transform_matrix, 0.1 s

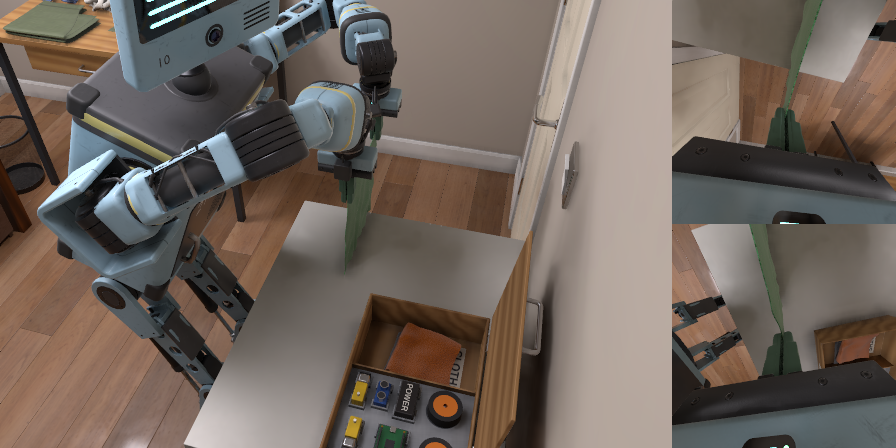R 369 68 246, 0 0 -100, 100 0 0, 2. L 370 307 241, 1 9 -100, -100 0 -1, 2. Base. Camera 642 -878 1096, -22 69 -69, 96 29 -2
right matrix: 0.000 1.000 -0.002 0.369 1.000 0.000 0.002 0.068 0.002 -0.002 -1.000 0.246; gripper: 0.002
left matrix: 0.003 -1.000 0.010 0.370 -0.996 -0.002 0.088 0.307 -0.088 -0.010 -0.996 0.241; gripper: 0.002
base: 0.000 0.000 0.000

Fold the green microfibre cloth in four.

right matrix: -0.001 1.000 -0.001 0.380 1.000 0.001 0.003 0.068 0.003 -0.001 -1.000 0.237; gripper: 0.000
left matrix: 0.003 -1.000 0.013 0.381 -0.996 -0.002 0.087 0.307 -0.087 -0.013 -0.996 0.233; gripper: 0.000
